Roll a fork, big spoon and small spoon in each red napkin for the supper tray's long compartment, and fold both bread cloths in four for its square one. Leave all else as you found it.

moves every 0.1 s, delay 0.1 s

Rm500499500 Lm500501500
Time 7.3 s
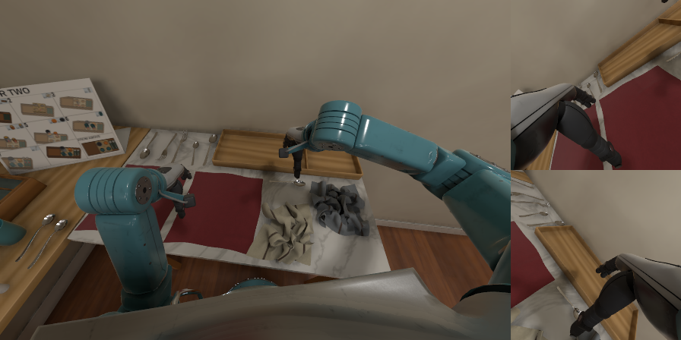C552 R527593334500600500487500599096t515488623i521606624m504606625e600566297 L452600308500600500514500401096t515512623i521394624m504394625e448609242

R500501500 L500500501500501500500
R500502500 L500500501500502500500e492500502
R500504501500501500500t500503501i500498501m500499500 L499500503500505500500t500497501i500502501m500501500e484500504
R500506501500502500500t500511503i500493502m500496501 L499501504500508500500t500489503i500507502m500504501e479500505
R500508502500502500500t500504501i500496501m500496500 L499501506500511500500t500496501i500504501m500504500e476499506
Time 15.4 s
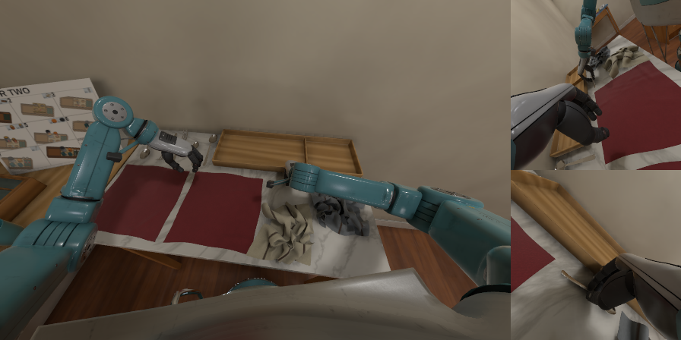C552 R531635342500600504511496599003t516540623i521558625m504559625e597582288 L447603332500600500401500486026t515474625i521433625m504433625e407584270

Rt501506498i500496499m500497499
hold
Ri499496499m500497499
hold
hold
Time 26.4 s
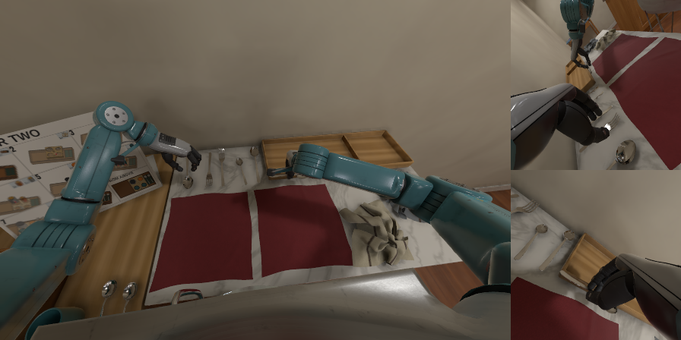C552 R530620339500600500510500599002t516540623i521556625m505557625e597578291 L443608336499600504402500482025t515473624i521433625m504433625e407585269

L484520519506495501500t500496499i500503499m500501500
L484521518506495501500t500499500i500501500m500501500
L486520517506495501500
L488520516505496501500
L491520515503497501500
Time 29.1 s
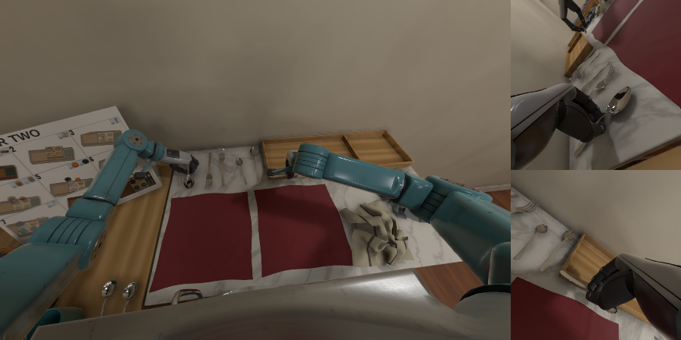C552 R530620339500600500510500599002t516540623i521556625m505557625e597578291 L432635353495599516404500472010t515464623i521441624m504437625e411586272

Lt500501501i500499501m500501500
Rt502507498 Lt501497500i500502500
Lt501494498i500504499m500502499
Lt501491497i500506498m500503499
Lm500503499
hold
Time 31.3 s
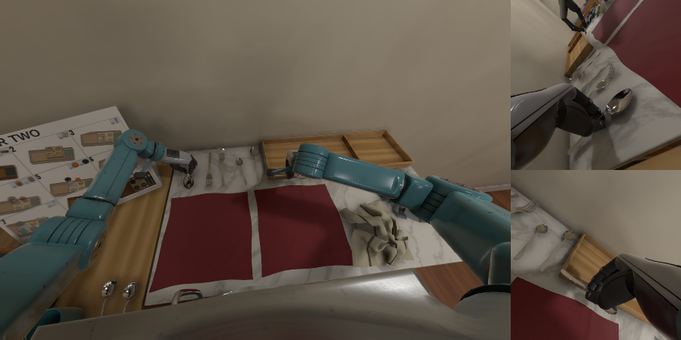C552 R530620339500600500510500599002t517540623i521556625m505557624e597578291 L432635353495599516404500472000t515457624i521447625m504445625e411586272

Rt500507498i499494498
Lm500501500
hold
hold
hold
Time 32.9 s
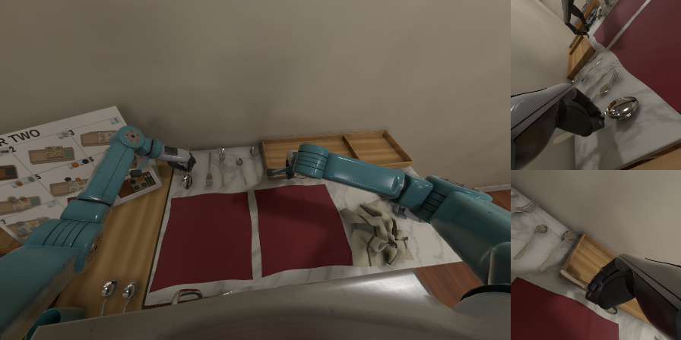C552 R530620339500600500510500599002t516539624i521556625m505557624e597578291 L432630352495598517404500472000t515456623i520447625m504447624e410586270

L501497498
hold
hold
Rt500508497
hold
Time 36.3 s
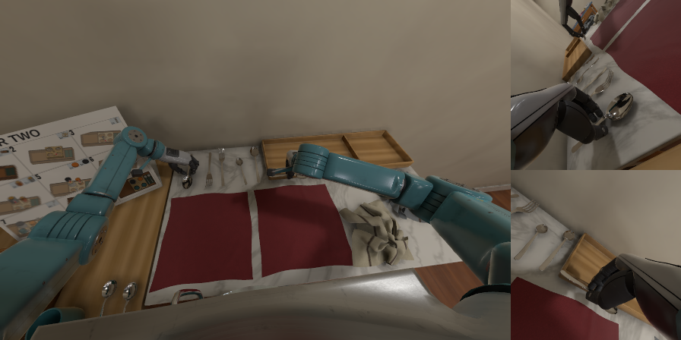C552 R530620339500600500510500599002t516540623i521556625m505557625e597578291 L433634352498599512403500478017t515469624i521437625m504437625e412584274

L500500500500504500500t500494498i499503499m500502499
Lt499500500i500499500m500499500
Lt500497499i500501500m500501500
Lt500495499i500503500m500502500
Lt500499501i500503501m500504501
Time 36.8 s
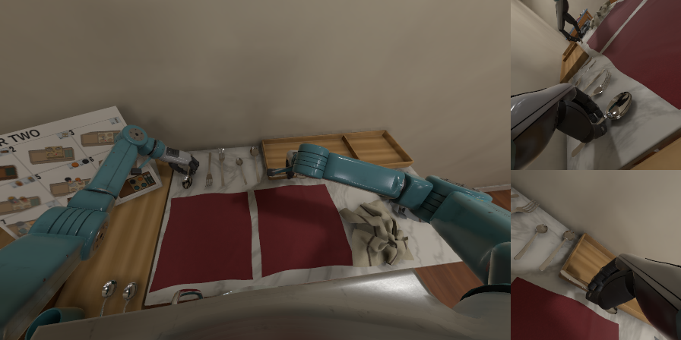C552 R530620339500600500510500599002t516540623i521556625m505557625e597578291 L433634352498599512402500483010t515464623i521439625m504439625e412582275

hold
Lt500501501i501500500m500501500
Lt500501501i500501500
Lt500497499i500503499m500502499
Lt500498500i500501500m500502500
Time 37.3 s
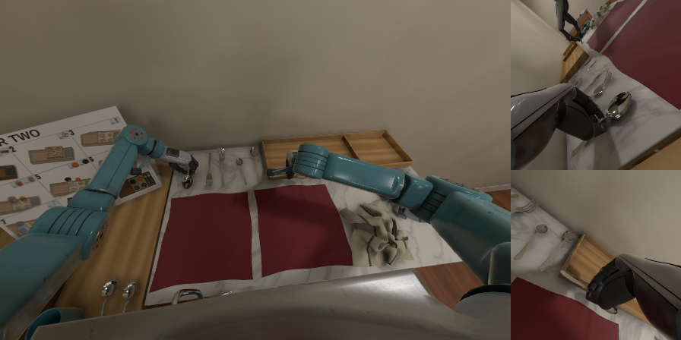C552 R530620339500600500510500599002t516540623i521556625m505557625e597578291 L433634352498599512402500482008t515464625i521442625m504442625e412582275

Lt500497499i500501500m500501500
Lt501495498i500502499
Lt501491497i499505498m500502499
hold
Li500505498
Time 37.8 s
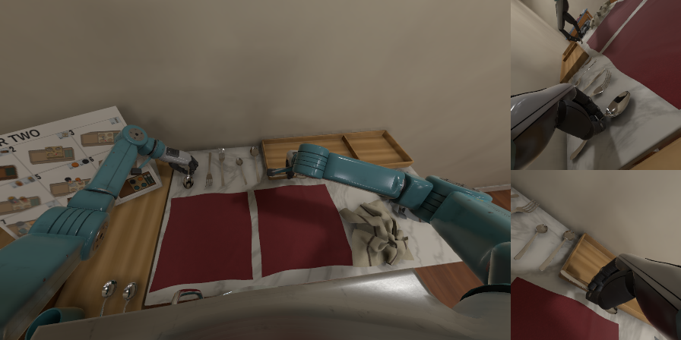C552 R530620339500600500510500599002t516540623i521556625m505557625e597578291 L433634352498599512402500482000t516458622i520445624m504444625e412582275

Li500503499
Lt500497499
hold
Lt500496499
hold
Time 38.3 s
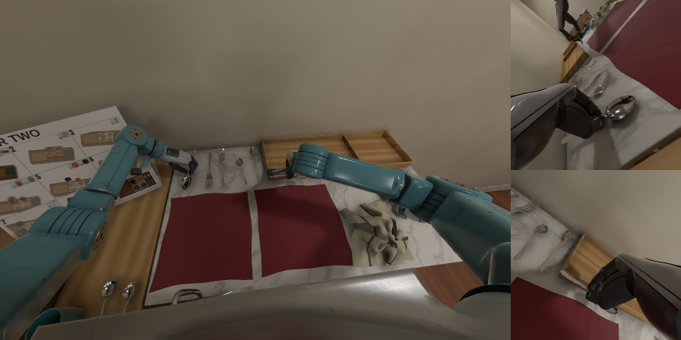C552 R530620339500600500510500599002t516540623i521556625m505557625e597578291 L433634352498599512402500482000t516456622i521445624m504444624e412582275

Li500503499m500501499
hold
hold
hold
L500499500
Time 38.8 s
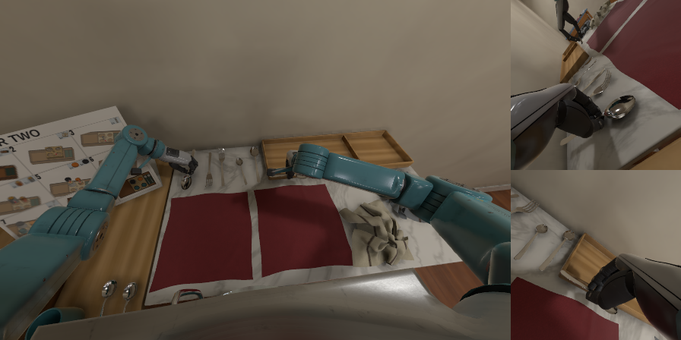C552 R530620339500600500510500599002t516540623i521556625m505557625e597578291 L433634352498599512402500482000t515456622i521445624m504445624e412582275

L500498500
L500496499
L500494499
L500494499
L500494499
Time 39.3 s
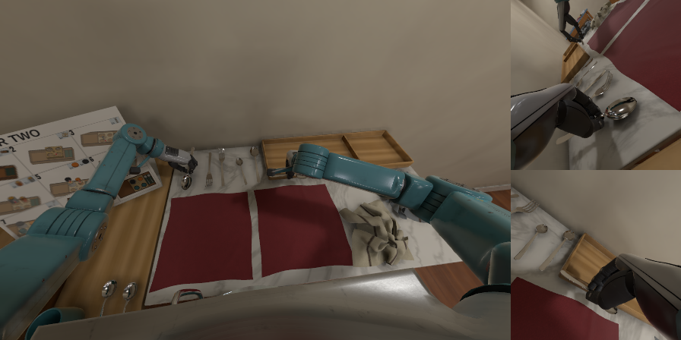C552 R530620339500600500510500599002t516540623i521556625m505557625e597578291 L433632352498599512402500482000t515455622i521445624m504445623e412583275

L501493498t500502503i500500502m500502502
L501492497
L501492496i500503501
L501493496t500499499i500502499m501500500
L501495497t501495497i500504498m500501499
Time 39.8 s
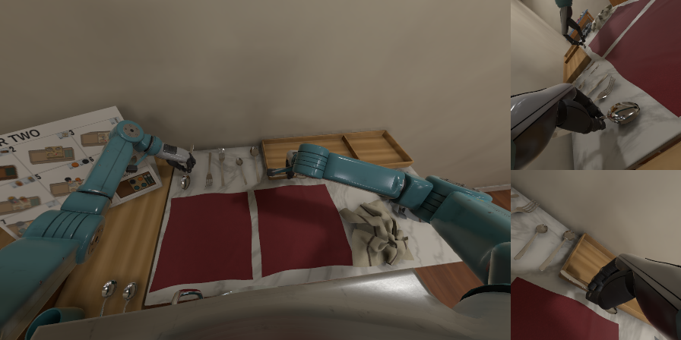C552 R530620339500600500510500599002t516540623i521556625m505557625e597578291 L433628350498599512402500482000t515458625i521445626m504447625e410583274

L500497498t501492497i500504498
L500498499t500496499i500503499
L500499500
hold
hold
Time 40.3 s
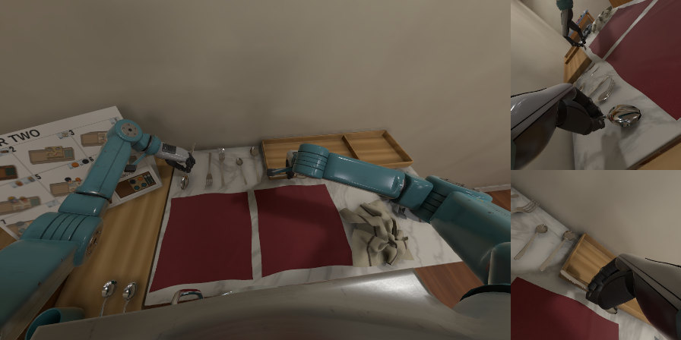C552 R530620339500600500510500599002t516540623i521556625m505557625e597578291 L433627350498599512402500482000t515456624i521446625m504447625e410583273

hold
L500501501
L500503501
L499506501
L498509502
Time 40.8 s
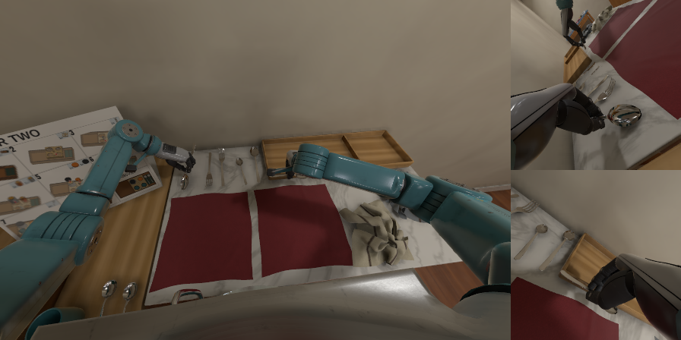C552 R530620339500600500510500599002t516540623i521556625m505557625e597578291 L433628350498599512402500482000t515456624i521446625m504447625e410583273

L498509502
L499509502
L499508502
L499507502
L500505501t501499499i500501499m500499500
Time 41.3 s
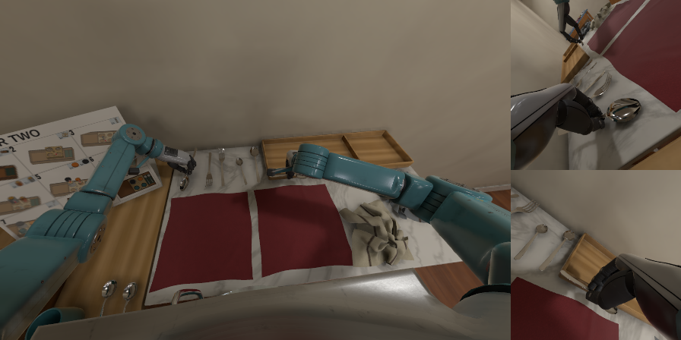C552 R530620339500600500510500599002t516540623i521556625m505557625e597578291 L432633351498599512402500482000t515456624i521446625m504447625e411583274

L500503500t501504500i500499500m500497500
Lt500507500i500497500m500496500
hold
hold
Lt500504500i500497500m500497500
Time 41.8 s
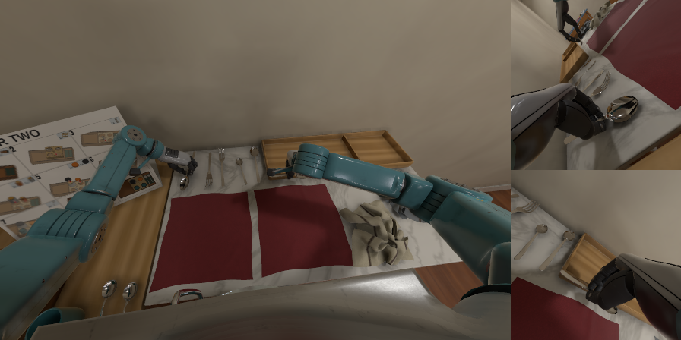C552 R530620339500600500510500599002t516540623i521556625m505557625e597578291 L432634351498599512402500482004t515463624i521444625m504443625e412583275

Li500497500
hold
hold
Lt500503500i500497500m500497500
L500500499
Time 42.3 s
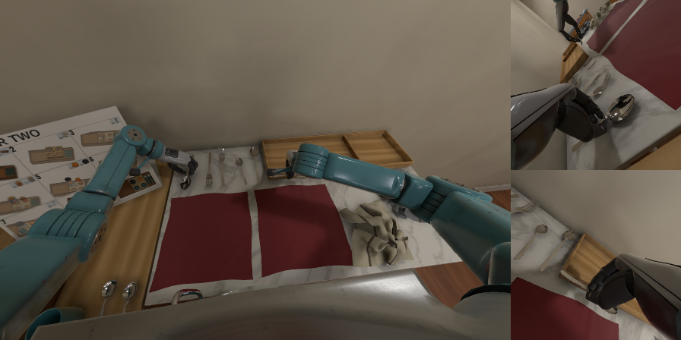C552 R530620339500600500510500599002t516540623i521556625m505557625e597578291 L432634351498599512402500482011t515466624i521440625m504440625e412583275

hold
hold
Lt501502500i500498500m500499500
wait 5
L501500498500501500500
L501500497500502500500
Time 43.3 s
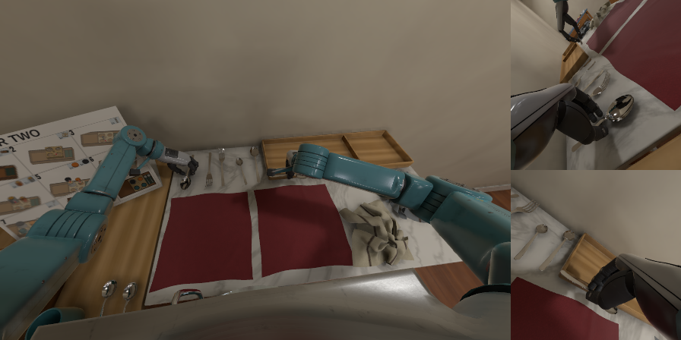C552 R530620339500600500510500599002t516540623i521556625m505557625e597578291 L432634351498599512402500482018t515470624i521436625m504437625e411583274

L500500496500504500500
L500500496500505500500t500499500i500501500
L500500496500504500500t500497500
L501500496500503500500t500498500m500501500
L501501497500503500500m501500500
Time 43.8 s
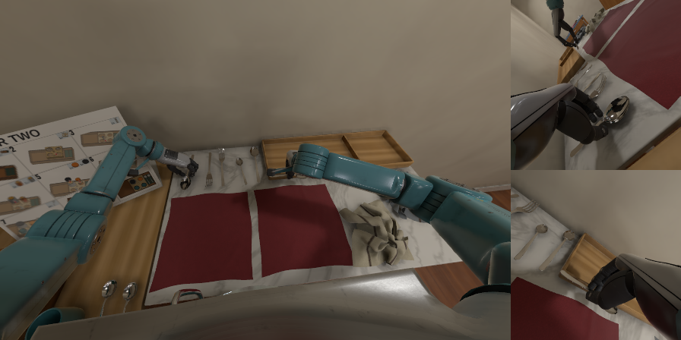C552 R530620339500600500510500599002t516540623i521556625m505557625e597578291 L432634349499599512401500489017t515469624i521437625m504437625e411583274

L500500498t500496499i500503500m500502500
Lt500501500i500499500m500499500
Lt500497500i500502500m500501500
Lt500501500
Li499500500m500500501
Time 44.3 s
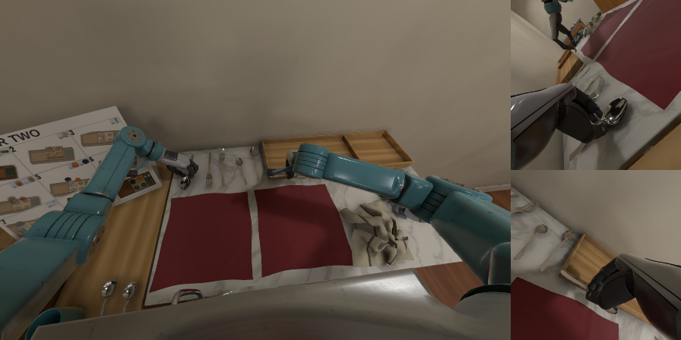C552 R530620339500600500510500599002t516540623i521556625m505557625e597578291 L433634348499599512400500491014t515467624i521438625m504438625e411584274

Lt500497499i500502499m500501500
Lt500493498i500504498m500502499
Li500504499
Lt500500501i500497501m500503500
Lt500503501i500497501m500500501
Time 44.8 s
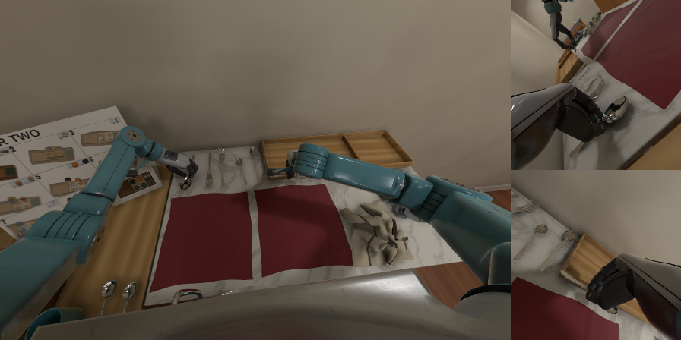C552 R530620339500600500510500599002t516540623i521556625m505557625e597578291 L433634348499599512400500491006t516462622i521442624m504440624e411583274

Lt500502501i500499501
Lt500499500i500502500m500501500
Lt500501501i500501500
Lt500501500m500501500
Lt500497499i500502499m500501499
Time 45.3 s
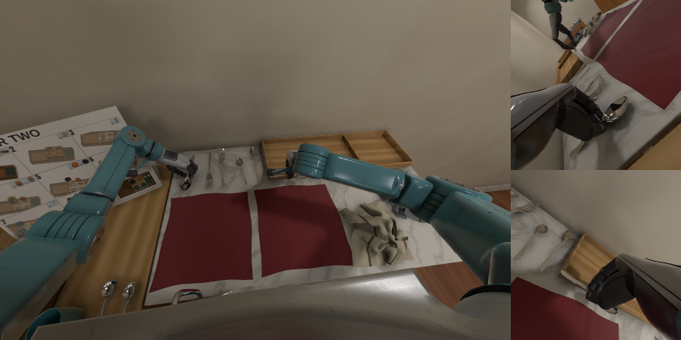C552 R530620339500600500510500599002t516540623i521556625m505557625e597578291 L433634348499599512400500491008t515464624i521440625m504441625e411583274

Lt500501500i500499500m500499500
Lt500497500i500501500m500501500
Lt500495499i500503500m500502500
Li500504499
Lt500495498m500502499
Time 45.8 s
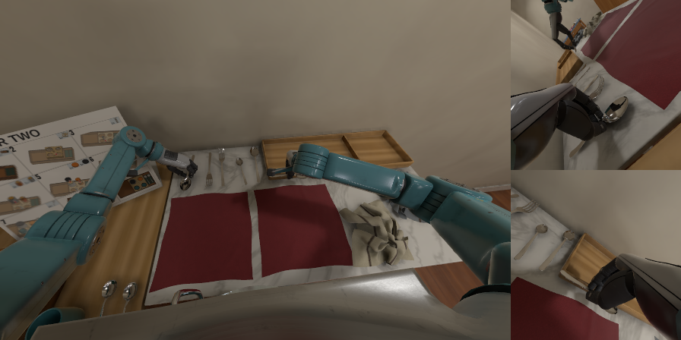C552 R530620339500600500510500599002t516540623i521556625m505557625e597578291 L433634348499599512400500491005t515462624i521441625m504442625e411583274

Lm500503499
hold
hold
Li500503499m500502499
hold
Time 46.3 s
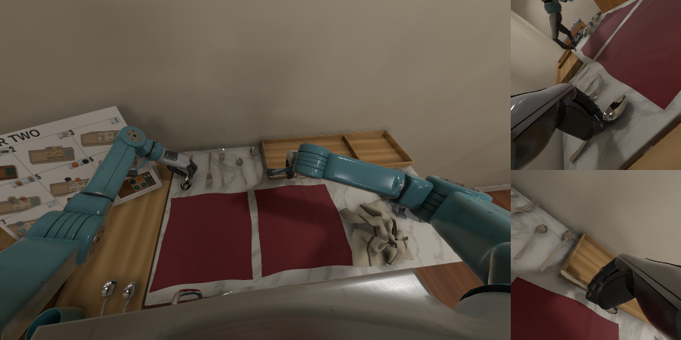C552 R530620339500600500510500599002t516540623i521556625m505557625e597578291 L433634348499599512400500491003t515461623i521442624m504443625e411583274

hold
hold
L500498500
L500496500
L500494500
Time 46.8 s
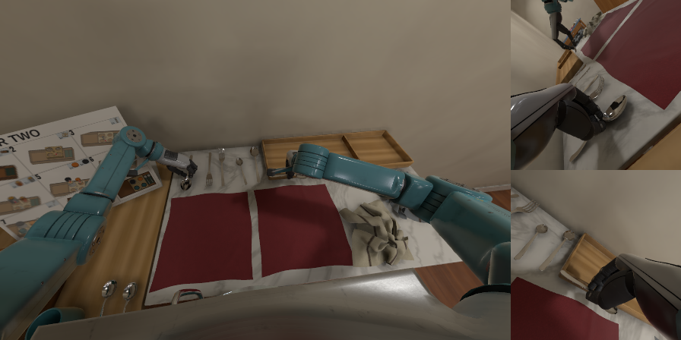C552 R530620339500600500510500599002t516540623i521556625m505557625e597578291 L433634348499599512400500491003t515461623i521443624m504443625e411583274

L500493499
L500493498
L500493498t500499500
L501493498t500499500
L501495498t500506503i500497502m500500502
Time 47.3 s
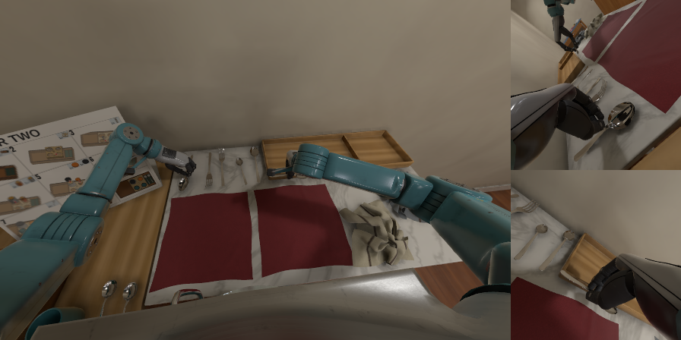C552 R530620339500600500510500599002t516540623i521556625m505557625e597578291 L433630347499599512400500491000t515458622i521445624m504445624e410583273

L501497498t500502503i500500502m500502502
Lt500501502i500501501m500503501
Lt500496500i500505500m500505500
L500500500i500506500
Lt500496499i500502499m500501499
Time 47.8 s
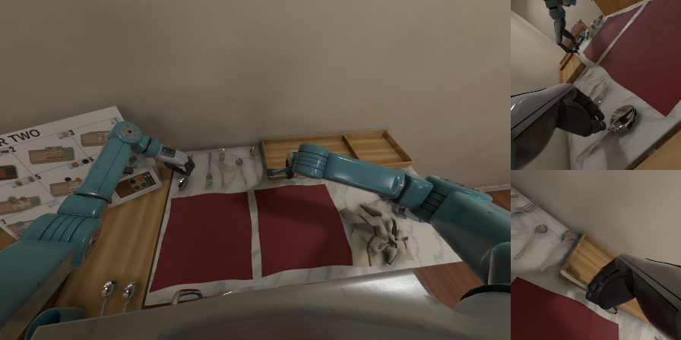C552 R530620339500600500510500599002t516540623i521556625m505557625e597578291 L433628347499599512400500491000t515460625i521445625m504448626e409584272

Lt500492498i499504498m500502499
Lt501491498i499504498m500503499
R498500499 Lt500495499i500502499m500502500
R496500498
R491500495500499500500 Lm500501499
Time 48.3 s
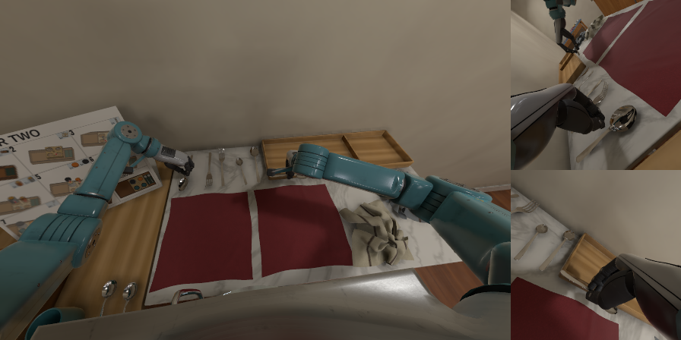C552 R530620339500600500510500599002t516540623i521556625m505557625e597578291 L433628347499599512400500491000t515456624i521447626m504450626e409584272

R486501491500498500500
R480501488500498500500
R475501485500497500500
R471502483500497500500
R470502483500497500500
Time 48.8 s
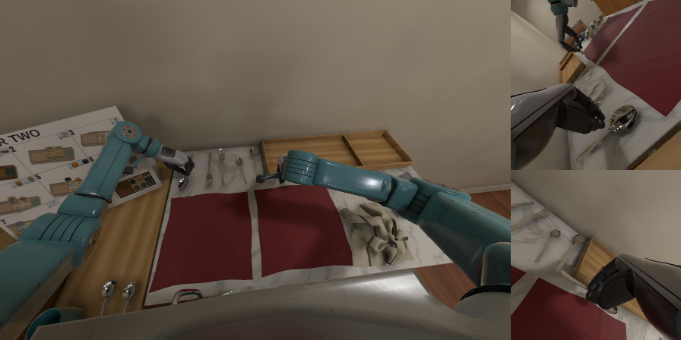C552 R521620333500600500507500600002t516540623i521556625m505557625e591581292 L433628347499599512400500491000t515456624i522446625m504449625e409584272

R470502483500497500500e476507505
R470501483500497501500e476506505
R470501482500497501500
R470501482500497500500
R470501482500497500500
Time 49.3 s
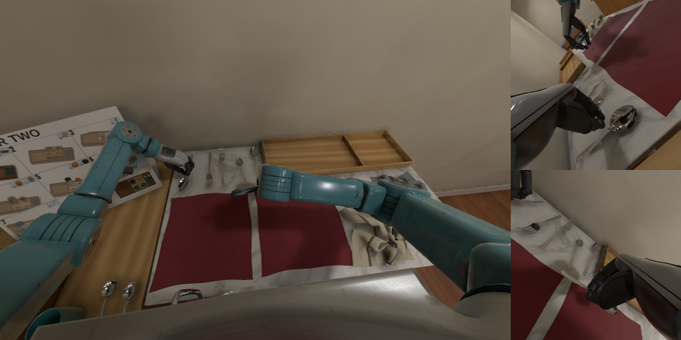C552 R505621324499600500501500600002t516540623i521556625m505557625e578586294 L433628347499599512400500491000t515456624i522446625m504449625e409584272

R469501482500496500500
R469502482500496501500
R470502482500497501500e472503499
R471502483500498500500e472501499
R471502484500498500500e472502498
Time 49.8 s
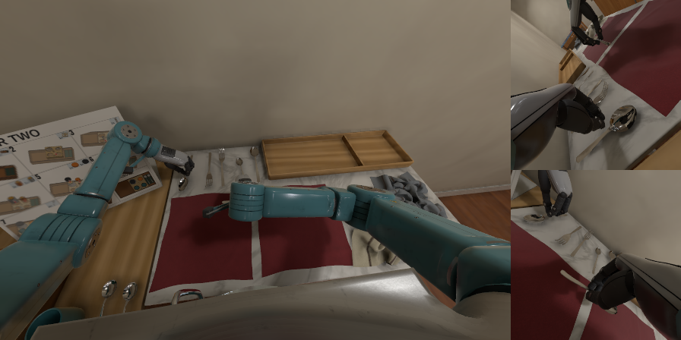C552 R489622314499600500495500600002t516540623i521556625m505557625e563589294 L433628347499599512400500491000t515456624i522446625m504449625e409584272

R471504486499498500500
R471505487
R472505487500499501500t501509497i500494498m499498500
R473505487e475498495
R473506488e474491500
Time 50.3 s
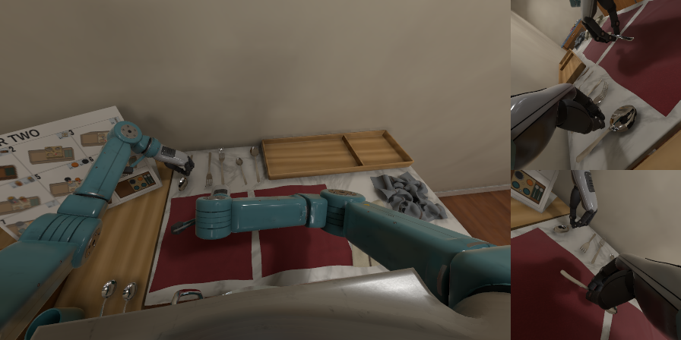C552 R474624307499600500493500600002t516540623i521556625m504557625e548590291 L433628347499599512400500491000t515456624i522446625m504449625e409584272

R472506489e473491499
R473506489500500500500
R473505489
R476506490
R480507491
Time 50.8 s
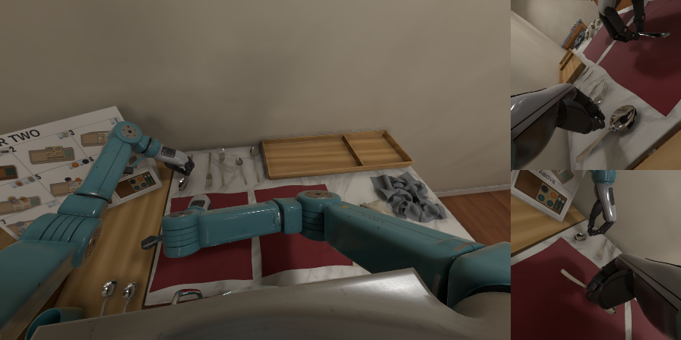C552 R458627300499600500492500600002t516540623i521556625m503557625e531587287 L433628347499599512400500491000t515456624i522446625m504449625e409584272

R485507493
R489508495
R494509497
R498509499
R500507500
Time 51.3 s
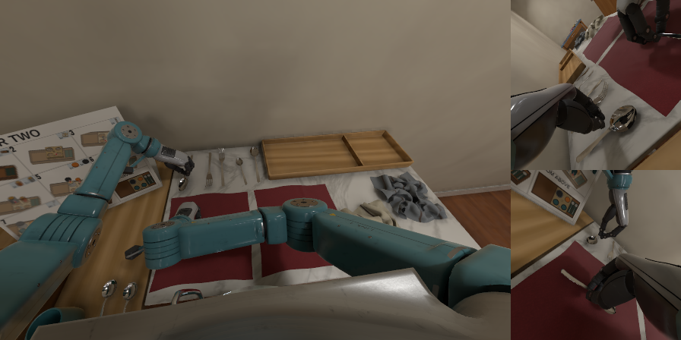C552 R452631297499600500492500600002t516540623i521556625m503557625e527588284 L433628347499599512400500491000t515456624i522446625m504449625e409584272

R500506500t500508497
R500505500
R500503500
R500502500
hold
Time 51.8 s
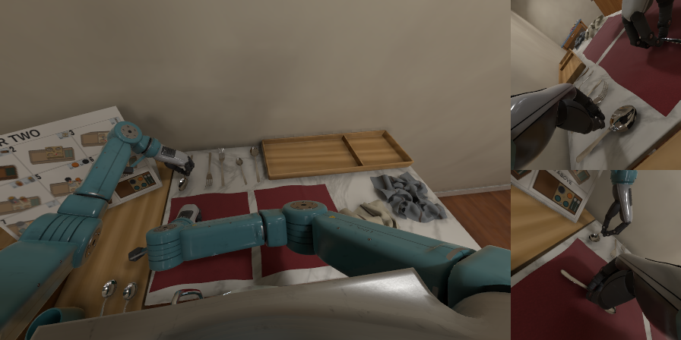C552 R452634297499600500492500600002t515540623i521556625m503557625e527589283 L433628347499599512400500491000t515456624i522446625m504449625e409584272

hold
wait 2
Rt500507497m501497498
Rt500503499i500497499m500499499
Rt500499500i500501500m500501500
hold
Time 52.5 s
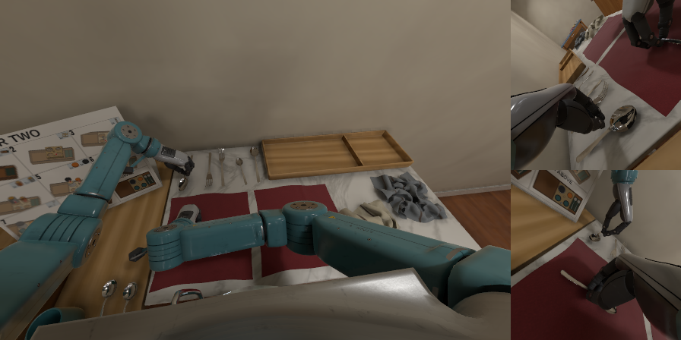C552 R452635297498600500492500600002t515540623i521556625m504557625e527589283 L433628347499599512400500491000t515456624i522446625m504449625e409584272

hold
Ri500501500m500501500
R500499500
R501497500t500494500i500506500m500506500
R501494500t500495501i500503500m500502500
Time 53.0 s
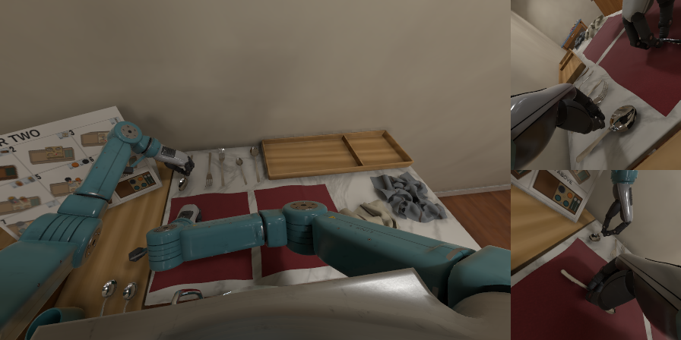C552 R452634297499600500492500600005t515538623i521558625m504559625e527589283 L433628347499599512400500491000t515456624i522446625m504449625e409584272

R501490500t500493501i500504500m500504500
R501487501t500497501i500501500m501500500e499495506
R505486502t500496500i500502500m500503500e503495509
R510486504t500499500i500500501m501500500
R518486507500499499500t500497500i500502500m500503500
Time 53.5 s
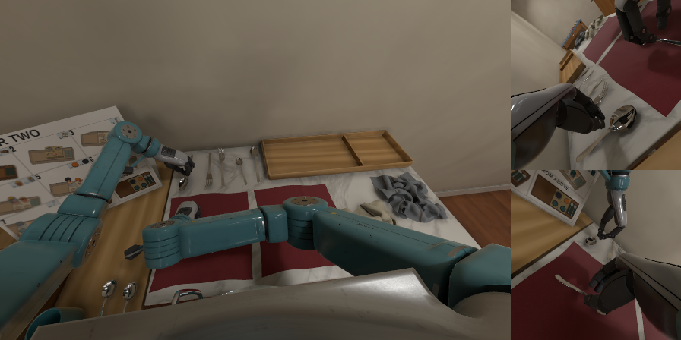C552 R453629297498600500492500600017t515532624i521563625m504563625e528587285 L433628347499599512400500491000t515456624i522446625m504449625e409584272

R524485510500498499500t500499500i500501500m500500499e522497516
R530486512t500497500i500503500m500503500e527490524
R533486513500498499500t500499500i500501500m500501500e530485526
R535487513t500497500i500502500m500502500e533488521
R536489513500498499500t500499500i500501500m499500500e535493515
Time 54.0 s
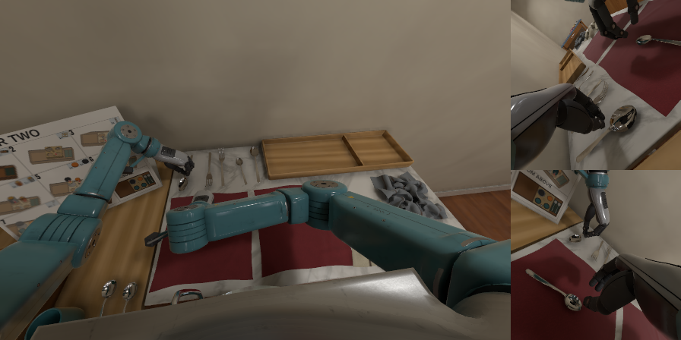C552 R466621303499600500490500599022t515528624i521566626m504566625e540583295 L433628347499599512400500491000t515456624i522446625m504449625e409584272

R537492513t500498500i500502500m500502500e537496511
R538494513i500501500m500501500e539496509
R540497513t500498500i500501500m500502500
R542499513t500499500
R542500513t500499500i500501500m500501500
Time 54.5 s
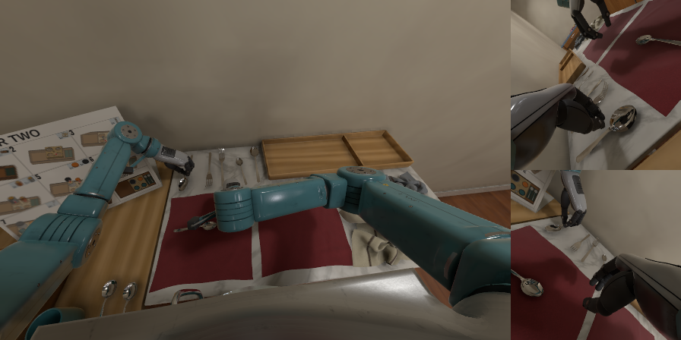C552 R486617310500600501488499599026t515526624i521567626m504567625e560581301 L433628347499599512400500491000t515456624i522446625m504449625e409584272

R542500513
R542500513t500499500i500501500e546489496
R542501512e546486494
R542501512i500501500m500501500
R542500513
